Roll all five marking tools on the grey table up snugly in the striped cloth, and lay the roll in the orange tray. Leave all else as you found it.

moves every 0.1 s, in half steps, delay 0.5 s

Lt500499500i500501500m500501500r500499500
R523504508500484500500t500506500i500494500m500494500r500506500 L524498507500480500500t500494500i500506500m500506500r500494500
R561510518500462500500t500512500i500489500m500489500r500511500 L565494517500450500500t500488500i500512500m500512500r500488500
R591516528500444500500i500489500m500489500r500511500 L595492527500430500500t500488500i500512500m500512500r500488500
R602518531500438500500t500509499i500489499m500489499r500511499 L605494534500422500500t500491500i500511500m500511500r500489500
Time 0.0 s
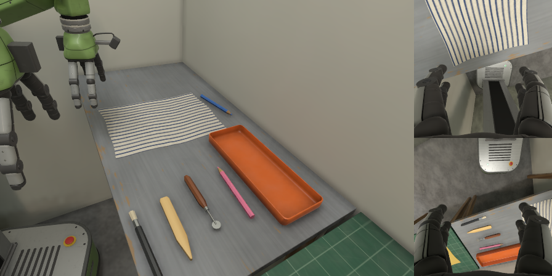C538 R441559317500600500482500598126t518426647i518574647m482574647r482426647e371524300 L430581399500600500518500402126t518574647i518426647m482426647r482574647e356537399

R602518534501436499500t500506500i500489500m500489500r500511500 L602494540500418500500t500494500i500511500m500511500r500489500
R596516534501434499500t500506500i500489500m500489500r500511500 L598490541501416499500t500495500i500511500m500511500r500489500
R592516535500430497500t500506500i500488500m500488500r500512500 L591488545501414499500t500495500i500511500m500511500r500489500
R592518535501426496500t500506500i500489500m500489500r500511500 L585488551501410499500t500494500i500511500m500511500r500489500
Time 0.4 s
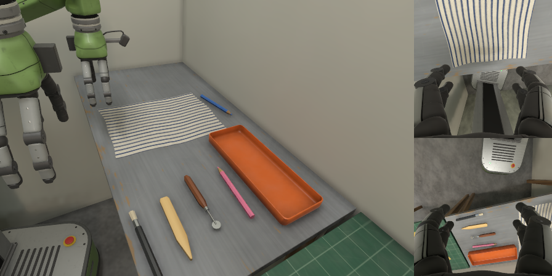C538 R449560319500600500466500594115t518435647i518566647m482566647r482434647e377524301 L438580401500600500539500408115t518565647i518435647m482435647r482565647e362538399

R591520537503420497500t500507500i500489500m500489500r500511500 L576490557500406497500t500493500i500511500m500511500r500489500
R588524537503414497500t500508500i500488500m500488500r500512500 L568490557501404496500t500492500i500511500m500511500r500489500
R579524537501410496500t500509500i500488500m500488500r500512500 L555490558501404499500t500491500i500512500m500512500r500488500
R564524532501408496500t500509500i500488500m500488500r500512500 L541490558501406499500t500491500i500512500m500512500r500488500
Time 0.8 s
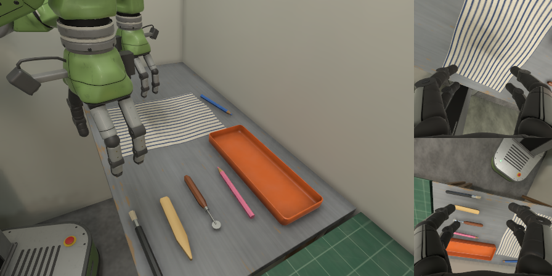C538 R470564326498600500427499569094t518443647i518553647m482553647r482447647e397523306 L460579409499600500584501446093t518557647i518448647m482448647r482552647e384538401

R544524530500406497500t500509500i500488500m500488500r500512500 L524488555501406499500t500491500i500512500m500512500r500488500
R525524523500406497500t500510500i500495500m500495500r500505500 L507488552501406499500t500491500i500505500m500505500r500495500
R513518516503430497500t500512500i500494500m500494500r500506500 L500490540501428499500t500488500i500506500m500506500r500494500
R503508506503466497500t500512500 L497494517501466499500t500488500
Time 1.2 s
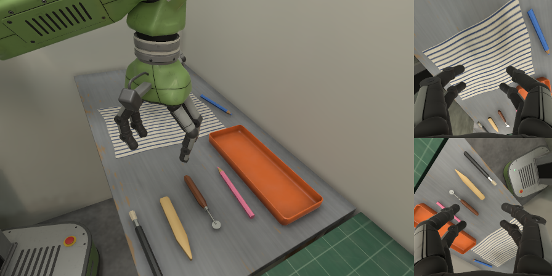C538 R488569333498600500402498517072t518452647i518540647m482540647r482460647e414521312 L476577420499600500600501510072t518548647i518460647m482460647r482540647e401535406

Rt500503499i500492498m500492498r500508498 Lt500497499i500507498m500507498r500493498
Rt500512496i500478493m500478493r500522493 Lt500487496i500521493m500521493r500479493
Rt500501500i500499500m500499500r500501500 Lt500498500i500502500m500502500r500498500
Rt500510498i500491497m500491497r500510497 Lt500489498i500510497m500510497r500490497
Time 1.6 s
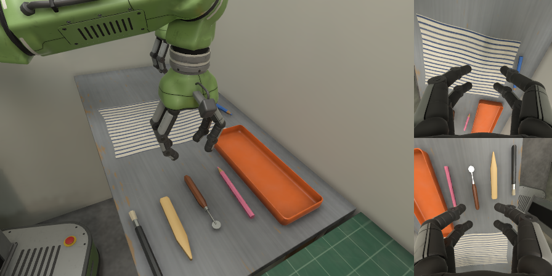C538 R497575339499600499411499454049t518463647i518529647m482529647r482471647e424518316 L481575432500600500572501569050t518537647i518471647m482471647r482529647e409533412

Rt500498502i500512503m500512503r500488503 Lt500502501i500489503m500489503r500511503
R496498499 L496498499t500502501
hold
Lt500502501
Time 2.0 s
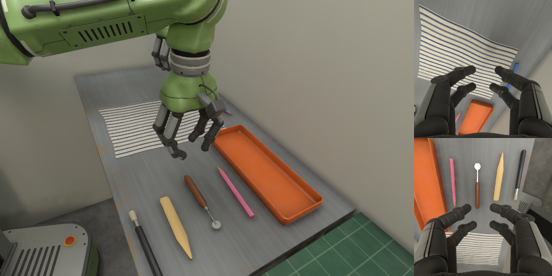C538 R498575339500600500415500447025t518475645i518516644m482516644r482484644e424518316 L481575433500600500566500575026t518525645i518484644m482484644r482516644e409533413

hold
hold
R497500500
R497510500e504504501 L497510500e504512501
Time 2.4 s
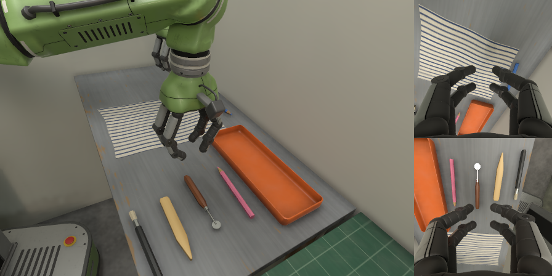C538 R498575339500600500415500447032t518475646i518523646m482523646r482477646e424518316 L481575433500600500567500575031t518525646i518477646m482477646r482523646e409533412

R497526500e504520501 L497526500e504528501
R499542499e504538501 L496542499e503542500
R499550499e504546501 L499550499e503546500
R499554499e504550501 L499554499e503548500
R499548499e504548501 L499548499e503546500
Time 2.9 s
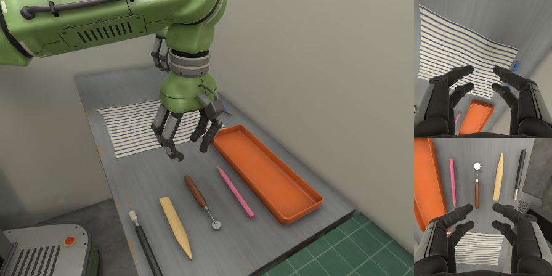C538 R498575339500600500415500447035t518475646i518525646m482525646r482475646e424518316 L481575433500600500567500575035t518526647i518475646m482475646r482525646e409533412

R499536499e504542501 L499536499e504542501
R496518499e504526501 L499518499e506528503
R496504499e504510501
hold
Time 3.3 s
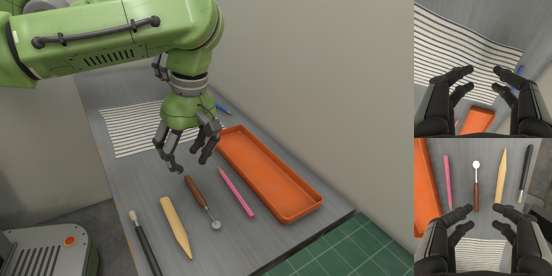C538 R498585339500600500415500447035t518475646i518525646m482525646r482475646e424525316 L481585433500600500567500574035t518526647i518475646m482475646r482525646e409541412

L496498499
hold
hold
B505504496
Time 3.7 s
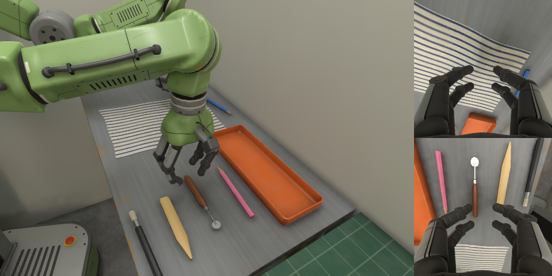C538 R498591339500600500415500447035t518475646i518525646m482525646r482475646e423533316 L481591433500600500567500575035t518526647i518475646m482475646r482525646e409550412

B515512488
B528522477
B537529470
B541532468
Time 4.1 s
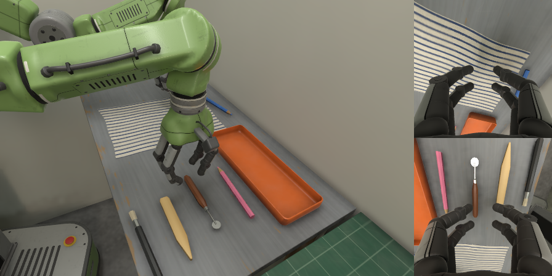C538 R497591339500600500415500447035t518475646i518525646m482525646r482475646e423533316 L481591433500600500567500575035t518526647i518475646m482475646r482525646e409550412

B538530471
B529522477
B515511487
hold
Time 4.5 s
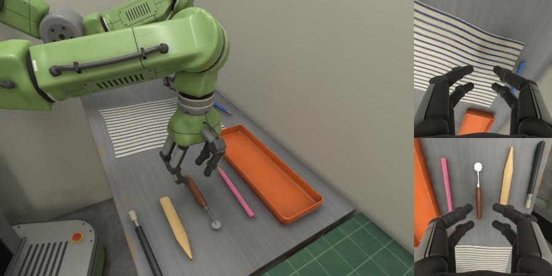C538 R502591339501600501413501451035t518475646i518525646m482525646r482475646e427533319 L490590433501600501570499571035t518526647i518475646m482475646r482525646e416550416

hold
hold
hold
hold
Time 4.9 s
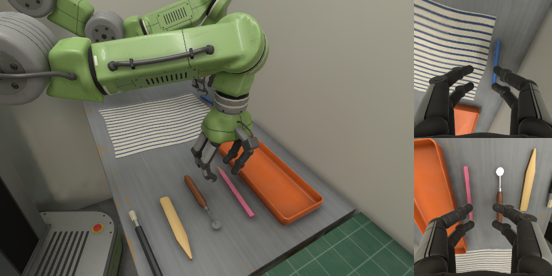C538 R516592343499600499409499458035t518475646i518525646m482525646r482475646e438533327 L511593438499600499575501566035t518526647i518475646m482475646r482525646e435550424

hold
hold
hold
hold
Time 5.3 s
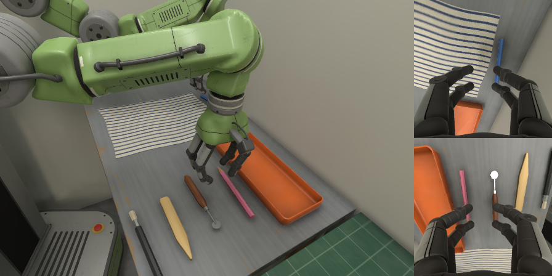C538 R513590340501600501409501458035t518475646i518525646m482525646r482475646e438533326 L508590435501600501575499566035t518526647i518475646m482475646r482525646e435550424

hold
R518514504t500503500i500497500m500497500r500503500 L530526510t500496500i500503500m500503500r500497500
R538528513t500507498i500490498m500490498r500510498 L558552521t500495500i500504500m500504500r500496500
R550536516500498500500t500502500i500499500m500499500r500501500 L555564518t500495500
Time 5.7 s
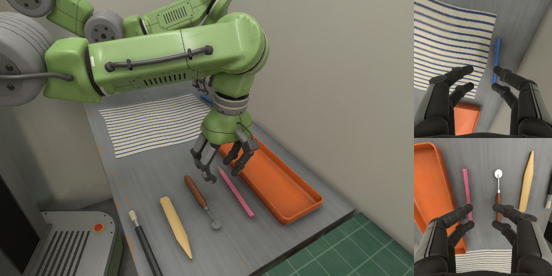C538 R515592341500600500409500458035t518475646i518525646m482525646r482475646e438533327 L510592436500600500575500566035t518526647i518475646m482475646r482525646e436550424

R545534514t500506498i500492498m500492498r500508498 L530560510t500497499i500503499m500503499r500497499
R524518507t500498501i500503501m500503501r500497501 L506536503t500489496i500515495m500515495r500484495
R504502501 L497510500t500499500i500501500m500501500r500499500
Lt500492498i500511497m500511497r500490497
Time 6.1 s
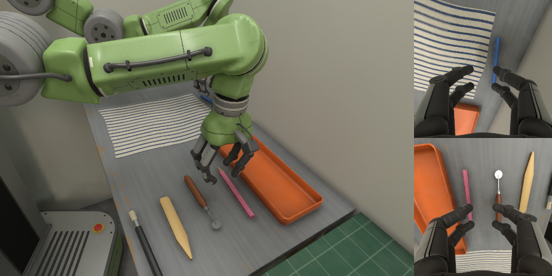C538 R517593341500600500409500458032t518476646i518524646m482524646r482476646e440533327 L513594437500600500575500566032t518524647i518476646m482476646r482524646e437550425

L496496499t500506502i500494503m500494503r500506503
hold
L500504500t500506502
L500508500
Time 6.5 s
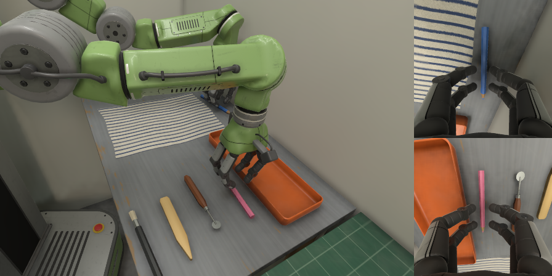C538 R525599344499600500410499457024t518480646i518519645m482519645r482480645e448532329 L519605439499600500575501566015t518516645i518484644m482484644r482515644e443548426

L497510500
L496508499r500501500
L496508499
L497508500
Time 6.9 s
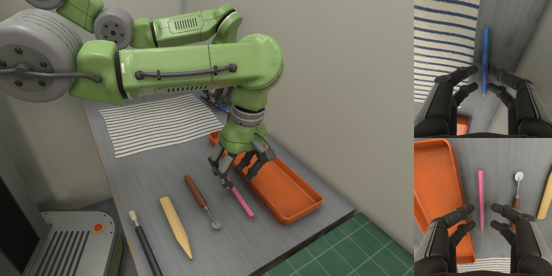C538 R524599344500600500410500457029t518478646i518522646m482522646r482478646e448532329 L519605439500600500575500566021t518519646i518482646m482482646r482518646e443548426

L500508500
L500508500
L499508499
L497510500
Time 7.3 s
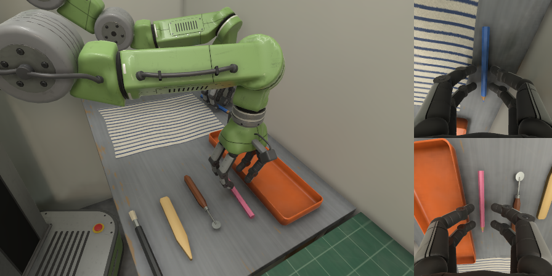C538 R525599344500600500410500457029t518478646i518522646m482522646r482478646e448532329 L519607439500600500575500566024t518520647i518480647m482480647r482520647e442548426

L496498499
hold
hold
hold
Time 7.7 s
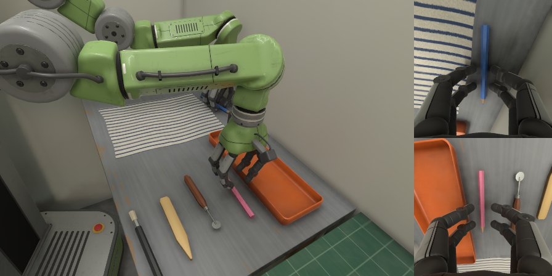C538 R525599344500600500410500457029t518478646i518522646m482522646r482478646e448532329 L519609439500600500575500566024t518520647i518480647m482480647r482520647e443548426

L497498500
hold
Lt500495500i500504500m500504500r500496500
L499502501i500505500m500505500r500495500
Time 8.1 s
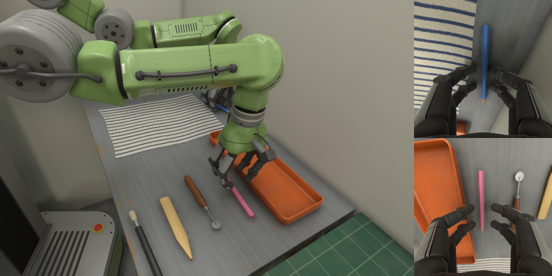C538 R524599344500600500410500457029t518478646i518522646m482522646r482478646e448532329 L519609439500600500575500566024t518520647i518480647m482480647r482520646e443548426

L499504501t500495500i500505500m500505500
Lt500495500i500505500m500505500r500495500
L496504501500502500500t500495500i500505500m500505500r500495500
Lt500495500i500505500m500505500r500495500
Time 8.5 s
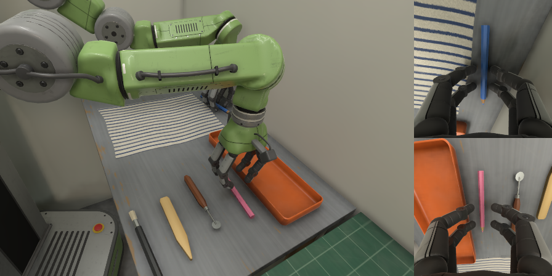C538 R525599344500600500410500457029t518478646i518522646m482522646r482478646e448532329 L519609439500600500575500566024t518520647i518480647m482480647r482520646e443548426

Lt500495500i500502500m500505500r500495500
Lt500497498i500504498m500504498r500496498
Lt500494497i500509496m500509496r500492496
Lt500491496i500515494m500514494r500487494
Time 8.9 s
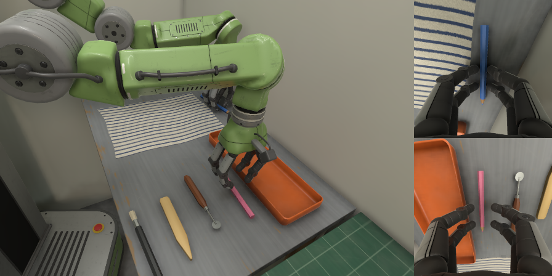C538 R524599344500600500410500457029t518478646i518522646m482522646r482478646e448532329 L519609439500600500575500566013t518514647i518485647m482485647r482514647e443548426

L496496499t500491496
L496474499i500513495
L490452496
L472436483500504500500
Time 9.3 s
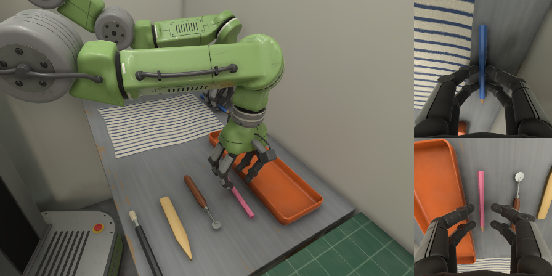C538 R524599344500600500410500457029t518478646i518522646m482522646r482478646e448532329 L519609439500600500576500565009t518512647i518486647m482487647r482512647e443548426

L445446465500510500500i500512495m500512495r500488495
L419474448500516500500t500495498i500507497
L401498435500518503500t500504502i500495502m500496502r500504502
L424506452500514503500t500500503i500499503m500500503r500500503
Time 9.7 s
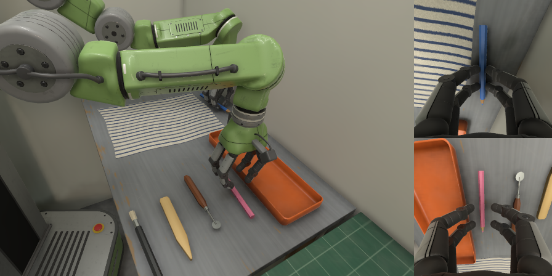C538 R525599344500600500410500457029t518478646i518522646m482522646r482478646e448532329 L519606439500600500576500565007t518511646i518488646m482488646r482512646e443548426

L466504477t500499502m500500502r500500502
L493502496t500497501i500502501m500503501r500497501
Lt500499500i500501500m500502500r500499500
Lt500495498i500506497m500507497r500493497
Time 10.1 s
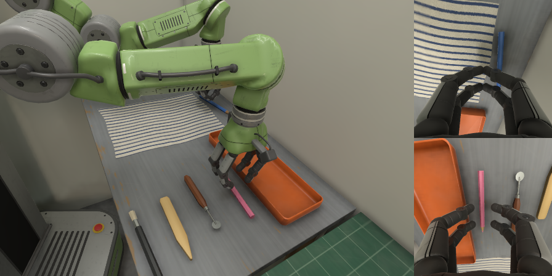C538 R524599344500600500410500457029t518478646i518522646m482522646r482478646e448532329 L507598432501600500581499559000t518506644i518494644m482494644r482506644e434553423

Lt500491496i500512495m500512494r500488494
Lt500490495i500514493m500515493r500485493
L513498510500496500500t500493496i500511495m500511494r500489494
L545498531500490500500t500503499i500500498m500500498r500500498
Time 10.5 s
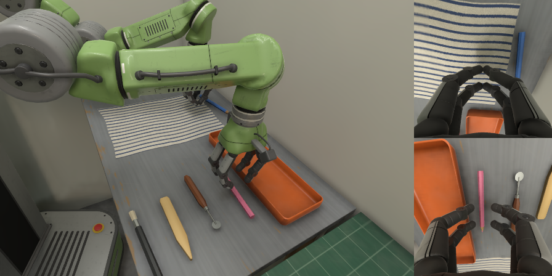C538 R525599344500600500410500457029t518478646i518522646m482522646r482478646e448532329 L500599427500600500583500556000t518506647i518492647m482493647r482507647e426557420

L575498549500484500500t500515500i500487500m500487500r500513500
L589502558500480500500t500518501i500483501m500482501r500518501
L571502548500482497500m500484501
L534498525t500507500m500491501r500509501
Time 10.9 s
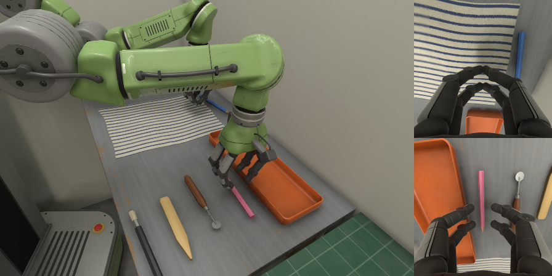C538 R524599344500600500410500457029t518478646i518522646m482522646r482478646e448532329 L500599428500600500583500556000t518505646i518494646m482494646r482506646e426557420

hold
Lt500499500i500499500
Lt500499500
L499500499
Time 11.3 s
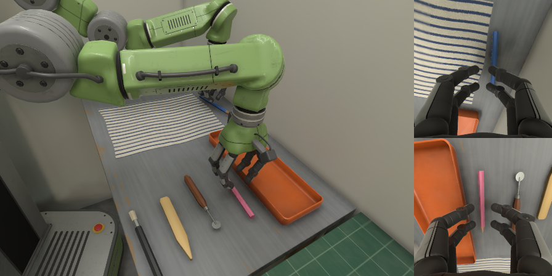C538 R525599344500600500410500457029t518478646i518522646m482522646r482478646e448532329 L515599437499600500576501565021t518520647i518482646m482483646r482517646e439550425

L500506500t500497500i500503500m500503500r500497500
L499526501t500497499i500505499m500505499r500495499
L499544504500502500500t500498500i500502500m500503500r500498500
L497546503t500495500i500505500m500505500r500495500
